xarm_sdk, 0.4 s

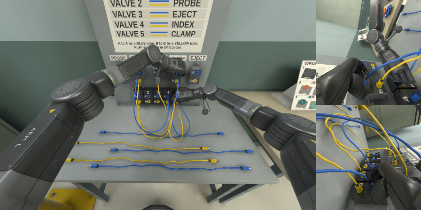R 684 -126 100, 62 20 -76, -7 98 21, 0, tips 18 36 106, 19 57 108, 6 44 74, -10 40 66, -22 39 59. L 688 -115 266, 59 -23 -77, 12 97 -20, 0, tips 18 -36 107, 19 -57 108, 7 -44 74, -10 -40 66, -22 -39 60. Base. Head 0 38. Camera 113 -1 562, 75 0 -66, 0 -100 0
right.set_servo_cartesian([683.6, -126.5, 99.5, 164.7, 37.9, 174.3])
right.set_gripper_position(0)
right.move_thumb(17.5, 35.7, 106.3)
right.move_index(18.8, 57.5, 107.8)
right.move_middle(6.4, 43.7, 74.2)
right.move_ring(-10.1, 40.5, 66.1)
right.move_little(-21.8, 38.9, 59.2)
left.set_servo_cartesian([687.9, -114.7, 265.7, -165.6, 36.9, -178.1])
left.set_gripper_position(0)
left.move_thumb(17.8, -35.6, 106.8)
left.move_index(18.8, -56.8, 108.2)
left.move_middle(6.6, -43.9, 74.4)
left.move_ring(-10.2, -40.0, 66.2)
left.move_little(-21.6, -38.9, 59.6)
base.move(0.0, 0.0, 0.0)
head.move(0.1, 37.6)

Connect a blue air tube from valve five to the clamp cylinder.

right.set_servo_cartesian([692.6, -127.1, 100.2, 164.7, 37.9, 174.3])
right.move_thumb(18.8, 45.3, 100.1)
right.move_index(20.7, 44.5, 101.1)
right.move_middle(6.4, 43.6, 71.2)
right.move_ring(-10.1, 40.5, 64.1)
right.move_little(-20.8, 39.9, 57.2)
left.set_servo_cartesian([698.4, -112.8, 265.2, -165.6, 36.9, -178.1])
left.move_thumb(18.9, -47.3, 99.6)
left.move_index(21.5, -42.8, 100.4)
left.move_middle(6.6, -43.9, 71.4)
left.move_ring(-10.2, -40.0, 63.2)
left.move_little(-20.6, -39.9, 57.6)
base.move(0.1, 0.0, 0.0)
